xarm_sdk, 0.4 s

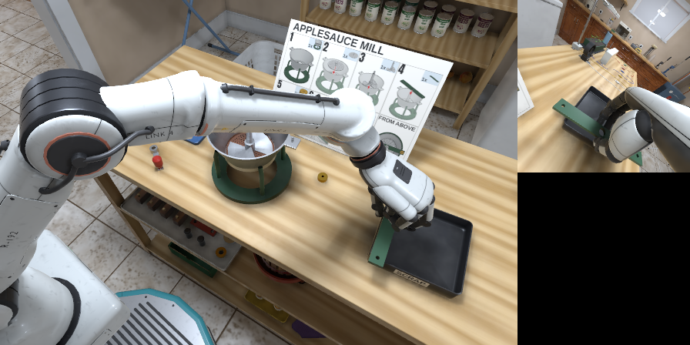R 681 -448 75, 1 -5 -100, 18 -98 5, 24, tips 21 44 176, 33 89 178, 9 89 178, -14 60 79, -31 60 72. Base. Camera 212 -464 729, 46 40 -79, 62 -79 -3
arm.set_servo_cartesian([680.8, -447.9, 75.3, 177.0, -0.1, 10.6])
arm.set_gripper_position(150)
arm.move_thumb(21.1, 44.0, 176.2)
arm.move_index(33.4, 89.4, 177.8)
arm.move_middle(8.6, 89.4, 177.5)
arm.move_ring(-13.9, 60.0, 79.5)
arm.move_little(-31.1, 59.8, 72.4)
base.move(0.0, 0.0, 0.0)

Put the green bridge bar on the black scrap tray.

arm.set_servo_cartesian([679.7, -448.4, 66.4, 177.0, 0.0, 10.6])
arm.set_gripper_position(59)
arm.move_thumb(23.5, 70.7, 167.3)
arm.move_index(31.6, 76.5, 173.8)
arm.move_middle(8.1, 77.5, 172.6)
arm.move_ring(-14.1, 60.3, 79.1)
arm.move_little(-30.6, 59.7, 72.4)
base.move(-0.1, 0.1, 0.0)
